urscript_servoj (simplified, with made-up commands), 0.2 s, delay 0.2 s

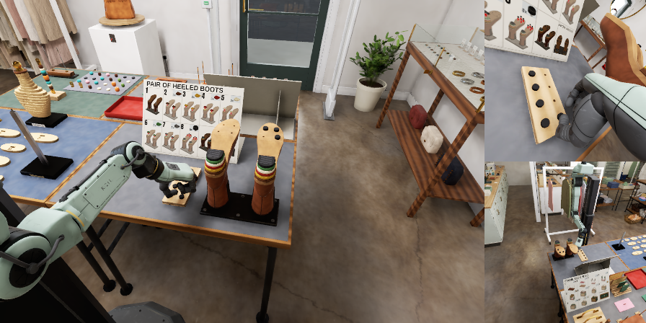R joints -99 -3 89 -29 -62 54, 82 464 38, 0 0 -100, 60 80 0, 9, tips 22 36 129, 23 77 131, 7 52 90, -13 49 80. Torso joints 800. Base. Camera 500 -42 714, -27 71 -65, 93 36 1
servoj([-1.7258, -0.0443, 1.5526, -0.5081, -1.0784, 0.9401])
rq_move(235)
set_thumb([0.022, 0.036, 0.129])
set_index([0.023, 0.077, 0.131])
set_middle([0.007, 0.052, 0.090])
set_ring([-0.013, 0.049, 0.080])
set_torso([0.800])
set_base([0.000, 0.000, 0.0000])

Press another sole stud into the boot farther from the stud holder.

servoj([-1.7260, -0.0340, 1.4812, -0.5259, -1.0240, 0.9760])
set_thumb([0.022, 0.036, 0.128])
set_base([0.000, 0.000, 0.0003])
